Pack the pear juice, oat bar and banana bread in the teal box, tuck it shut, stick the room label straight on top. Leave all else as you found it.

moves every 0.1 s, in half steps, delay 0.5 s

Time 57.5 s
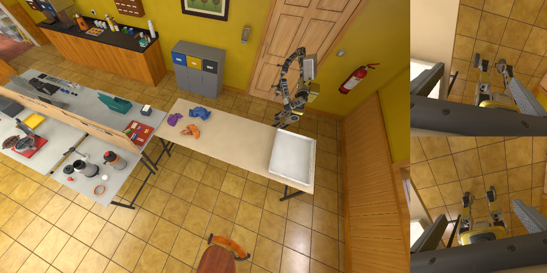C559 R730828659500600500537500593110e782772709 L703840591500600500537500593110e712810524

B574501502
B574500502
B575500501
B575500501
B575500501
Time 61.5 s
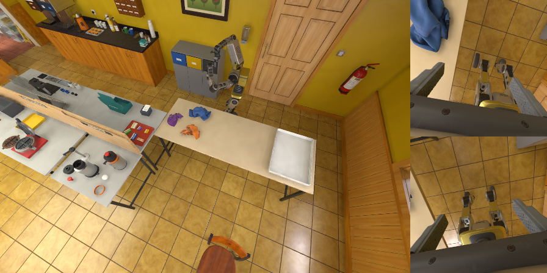C559 R534828731500600500535500594110e585772782 L510840663500600500535500594110e520810596

B558499489
B562500488
B565500488
B567499488
B570499488
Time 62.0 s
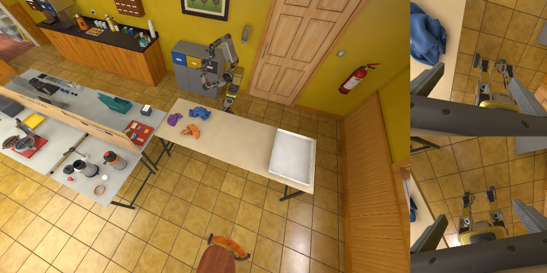C559 R516828740500600500537500593110e568772790 L490840673500600500537500593110e499810606

B571499487
B572499487
B571499487
B570499487
B569499487
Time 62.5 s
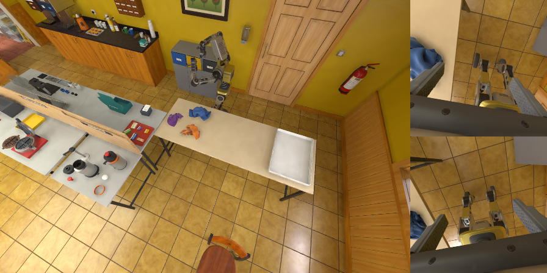C559 R486828757500600500541500591110e541772804 L457840690500600500541500591110e463810623

B567500488
B563500489
B559499490
B555499490
B550500491
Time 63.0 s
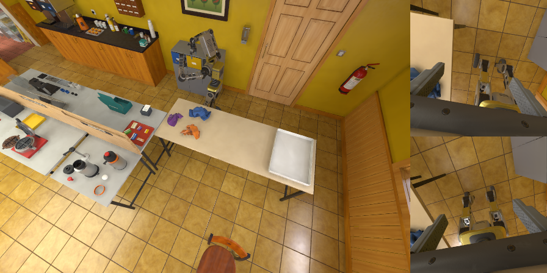C559 R454828777500600500546500589110e510772822 L421840713500600500545500589110e424810645

B544500492
B538500493
B532500494
B525500495
B518499497
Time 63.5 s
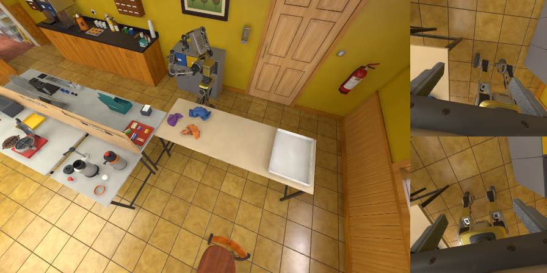C559 R426828796500600500549500587110e484772839 L391840733500600500549500587110e390810665

B511500498
hold
B503500503
B507500510
B513500516
